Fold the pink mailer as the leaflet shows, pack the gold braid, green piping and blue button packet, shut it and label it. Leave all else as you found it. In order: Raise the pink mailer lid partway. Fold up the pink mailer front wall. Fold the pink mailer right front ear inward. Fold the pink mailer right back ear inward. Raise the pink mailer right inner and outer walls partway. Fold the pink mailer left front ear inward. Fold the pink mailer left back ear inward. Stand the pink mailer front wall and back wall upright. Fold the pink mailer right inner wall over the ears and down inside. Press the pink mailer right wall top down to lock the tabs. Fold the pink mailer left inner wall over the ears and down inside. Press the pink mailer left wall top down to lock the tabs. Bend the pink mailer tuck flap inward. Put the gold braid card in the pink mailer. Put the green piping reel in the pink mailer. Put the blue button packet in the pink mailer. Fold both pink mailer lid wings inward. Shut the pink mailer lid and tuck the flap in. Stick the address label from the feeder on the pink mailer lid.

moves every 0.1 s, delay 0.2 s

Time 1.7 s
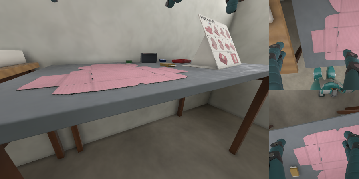C521 R537476313500600500405500470126t500425646i512574647m488574647e609432301 L424463331500600499595501530126t500575645i512426647m488426647e397421263

hold
R500498500 L500497500
R500492500e499501505 L500491500e497502503
R500483499e499498507 L501483499e496500505
R500477500e498493507 L500477499501500500500e498495505
R500474500501500500500e497491506 L500473499e501492504
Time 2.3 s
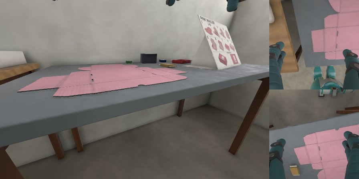C521 R537476312500600500405500470126t500425646i512574647m488574647e609434303 L424462330500600500595500530126t500575645i512426647m488426647e397424264

R500476499e497490505 L500475500e502489504
R500478500e498487503 L500477500e503486502
R500481500e498486502 L500481500e502485501
R500480500e498486502 L500480500e502485501
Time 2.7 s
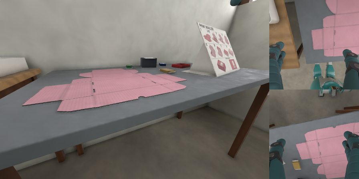C521 R537473311500600501405500470126t500425646i512574647m488574647e607438304 L424460329500600500595500530126t500575645i512426647m488426647e398428265

R500477500e498484501 L500477500e503483500
R500478500e498484501 L500478500e504482500
R500480500e498486501 L500480500e504483500
R500483500e498488501 L500484501e504485500
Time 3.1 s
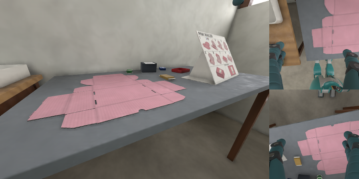C521 R537474310500600501405500470126t500425646i512574647m488574647e607442303 L425460328500600500595500530126t500575645i512426647m488426647e399431264

R499490501499500500500e498492501 L500492501e502489500
R499498501e497502504 L499501502499500500500e501498501
R500502501 Le500503501
hold
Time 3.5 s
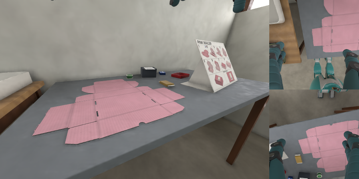C521 R538478309500600500405500470126t500425646i512574647m488574647e606448303 L425465327500600500596500530126t500575645i512426647m488426647e401435262

R500497500500500500500
hold
hold
B499497502
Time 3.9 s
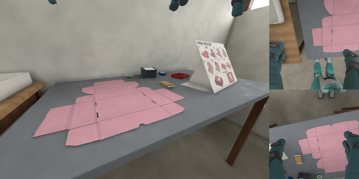C521 R538479309500600500405500470126t500425646i512574647m488574647e606449303 L425466327500600499596501530126t500575645i512426647m488426647e401436263

B498492504
B497485508
B495479511
R502500500 B494474513
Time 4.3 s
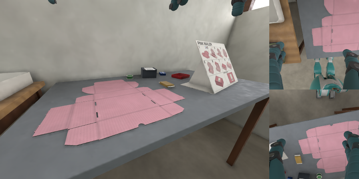C521 R538479309501600500405500470126t500425646i512574647m488574647e607448303 L425466327500600499596500530126t500575645i512426647m488426647e401436263

B493471515
B492468517
B492465518
B492464519
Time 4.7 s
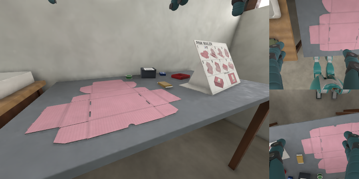C521 R538479309500600500405500470126t500425646i512574647m488574647e606448303 L425466327500600499596500530126t500575645i512426647m488426647e401436263

B492465519
B492466518
B493468517
B494471515
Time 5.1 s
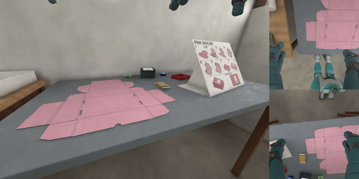C521 R538479309500600500405500470126t500425646i512574647m488574647e606448303 L425466327500600499596501530126t500575645i512426647m488426647e401436263

B494476513
B495481510
B497486508
B498492505
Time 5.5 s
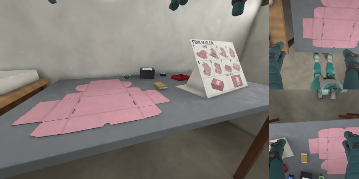C521 R538479309500600500405500470126t500425646i512574647m488574647e606448303 L425465327499600499596501530126t500575645i512426647m488426647e401436263

hold
hold
hold
hold
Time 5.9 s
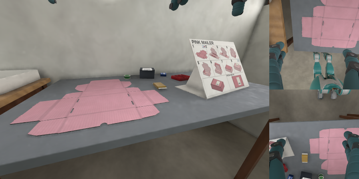C521 R538479309500600500405500470126t500425646i512574647m488574647e606448303 L425465327500600499596501530126t500575645i512426647m488426647e401436263

hold
hold
hold
hold
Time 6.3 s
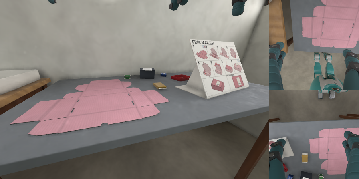C521 R538479309500600500405500470126t500425646i512574647m488574647e606448303 L425465327500600499596501530126t500575645i512426647m488426647e401436263

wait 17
Rt500502500i500498500m500498500 L498509502500492500500t500497500i500503500m500503500e498499498
Rt500511500i500489500m500489500 L497519503499485500500t500489500i500511500m500511500e496500496
Rt500512500i500488500m500488500 L496523503499482501500t500488500i500512500m500512500e497499498
Rt500511499i500489499m500489499 L496521504499481501500t500489500i500511500m500511500e498500498
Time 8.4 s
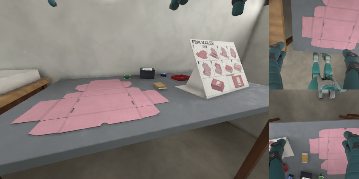C521 R538478309500600500405500470125t500428646i512570647m488570647e606448303 L424469328500600499592501540124t500571646i512430647m488430647e400436262

Rt500508499i500490499m500490499 L495522504499481500500t500492500i500511500m500511500e498502500
Rt500506500i500489500m500489500 L495523504499482500500t500494500i500511500m500511500e497507501
Rt500506500i500488500m500488500 L495521503499482501500t500495500i500511500m500511500
Rt500506500i500487499m500487499 L495522503499481501500t500494500i500511500m500511500
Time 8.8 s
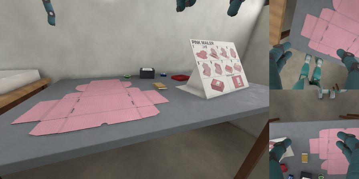C521 R538479309500600500405500470100t500440645i512557646m488557646e606448303 L423478329499600497579502561100t500560646i512443647m488443647e400436262

Rt500507500i500488495m500488495 L496522504499481500500t500493499i500511495m500511495
Rt500508500i500488489m500488489 L496522504499482500500t500492499i500511491m500511491
Rt500508500i500488486m500488486 L496522504499482501500t500492500i500513485m500513485
Rt500509496i500496493m500496493 L495522503499482501500t500491496i500505493m500505493
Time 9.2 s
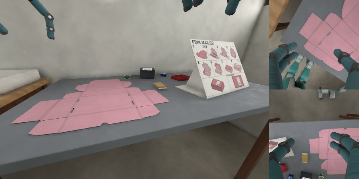C521 R538478309500600500405500470074t500449646i512539642m488539642e606448303 L420488331500600495556504582075t500551645i512459643m488459643e398441263

Rt500509492i500497494m500497494 L495522503499482501500t500491493i500504493m500504493
Rt500510489 L496522504499482500500t500491490i500502496m500502496
Rt500507491 L496522504499482500500t500493491
Rt500504494 L496522503499481501500
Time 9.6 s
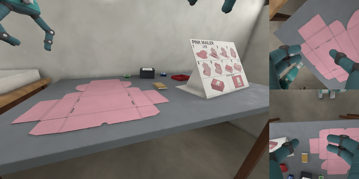C521 R538478309500600500405500470057t500459641i512533633m488533633e606448303 L419497332499600493535506593058t500541641i512467633m488467633e398444264

Rt500502495 L496522503499481501500t500497495
Rt500502498 L496522504499482500500t500498496
Rt500502502i500497499m500497499 L495522504499482500500t500498501i500502499m500502499
Rt500500502i500500499m500500499 L495523504499482501500t500501502i500499500m500499500
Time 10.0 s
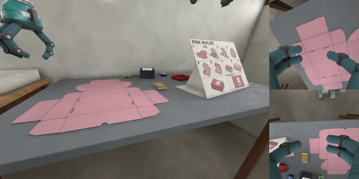C521 R538478309500600500405500470050t500465631i512532631m488532631e606448303 L417506333501600492508508599049t500535632i512468631m488468631e398448266

Rt500501498 L495526506499482501500t500499500i500501500m500501500
Ri500501500m500501500 L494529509499483500500t500499497i500499501m500499501
L492535517499487500500i500499500m500499500
L492538523499493500500
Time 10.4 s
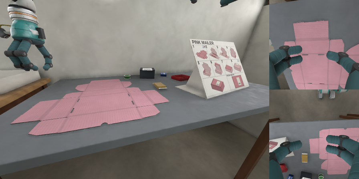C521 R538478309500600500405500470048t500467631i512532630m488532630e606448303 L414519336503599490478510597048t500533631i512469630m488469630e400456269

L496526516500497501500
hold
L499499500
hold
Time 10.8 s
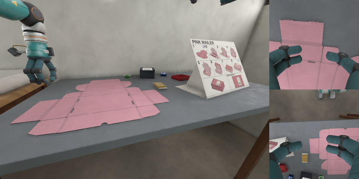C521 R538478309500600500405500470048t500467630i512532630m488532630e606448303 L412529342503599490471511595048t500533630i512468630m488468630e407463274

hold
R499501501
R498503501499501501500
R495506502498502502500
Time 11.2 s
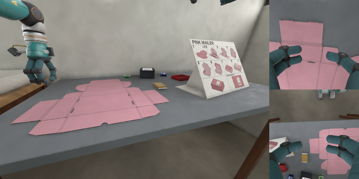C521 R538479309500600500405500470048t500467630i512532630m488532630e606448303 L412529342503599490471510595048t500533630i512468630m488468630e407463274

R492509504497504502500
R489512505496505503500
R486516506495506504500
R485520506494508504500e494518508
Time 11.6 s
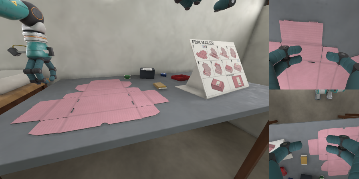C521 R534482311497600495403496475048t500467630i512532630m488532630e605451305 L412529342503599490471510595048t500533630i512468630m488468630e407463274

R482523507493509505500
R480527508491510506500
R478532508490512505500
R477536508490514505500e493529507
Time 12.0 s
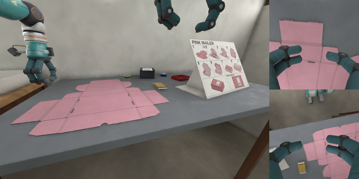C521 R526492313489598485402487489048t500467630i512532630m488532630e602459308 L412529342503599490471510595048t500533630i512468630m488468630e407463274

R476540507489516506500e492534506
R475545507488517506500e492536504
R473551512489520506500e492537502
R471552527496523507500
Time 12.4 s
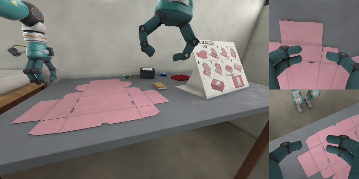C521 R515509316477593472403480514048t500467630i512532630m488532630e598472311 L412529342503599490471510595048t500533630i512468630m488468630e407463274

R474542544508522507500
R480528557519518506500e495509501
R485518563524515506500e496502501
R487511566526513506500e496501501
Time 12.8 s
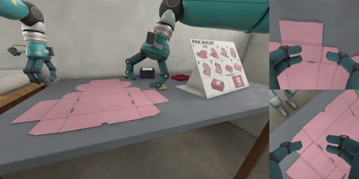C521 R504527333461591488414469541048t500467630i512532630m488532630e595483311 L412529342503599490471510595048t500533630i512468630m488468630e407463274

R489507566528510506500e495502502
R491503564529508506500e496502502
R492496561530505506500e496502502
R492490556530502506500e495502501
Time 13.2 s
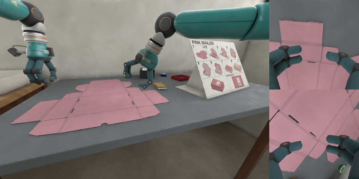C521 R499532358454586524424448539048t500467630i512532630m488532630e593483312 L412529342503599490471510595048t500533630i512468630m488468630e407463274

R491487549530498505500e495503501
R489485542531495504500e495502502
R487485533530491502500e494503502
R484484524529488501500e494503502
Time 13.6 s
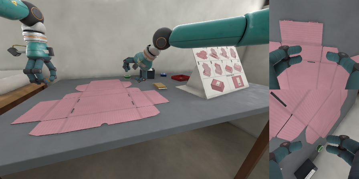C521 R493527383446560559430429509048t500467630i512532630m488532630e589485313 L412529342503599490471510595048t500533630i512468630m488468630e407463274

R482487514528485500500e494503502
R479492505526481497500e493504502
R476485499526478496500e492501502
R473479493526475495500e491497504
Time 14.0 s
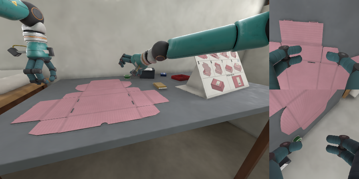C521 R485522390432534565434434465048t500467630i512532630m488532630e587486314 L412529342503599490471510595048t500533630i512468630m488468630e407463274

R472478488525472493500 L500501500
R474482483524471490500
R478489478521470487500e487490505
R482500474517471485500
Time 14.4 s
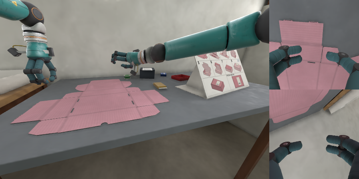C521 R473513385412521543452462421048t500467630i512532630m488532630e582483316 L412529342503599490471510595048t500533630i512468630m488468630e407463274

R487510473514472483500e485490505
R494515474512473481500e484490506
R501519478509476479500e484489505
R510521482508479477500e485488505
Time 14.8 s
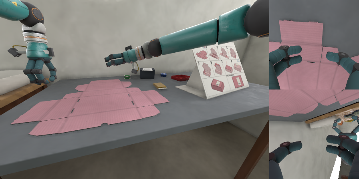C521 R467516373408537510485490402048t500467630i512532630m488532630e576479318 L412530342503599490471510595048t500533630i512468630m488468630e407463274

R516522486506481475500e485488504
R523521492505483475500e485488504
R527519496504486475500e485489503
R531516499504488475500e486489502
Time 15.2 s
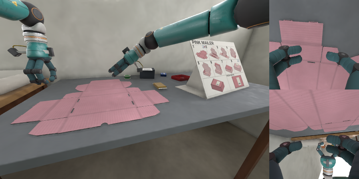C521 R473525367423563493510501400048t500467630i512532630m488532630e571475319 L412529342503599490471510595048t500533630i512468630m488468630e407463274

R533512502503491475500e487489502
R534509503502493476500e488491502
R533504505502494477500e489491500
R533499506502496479500e490491501
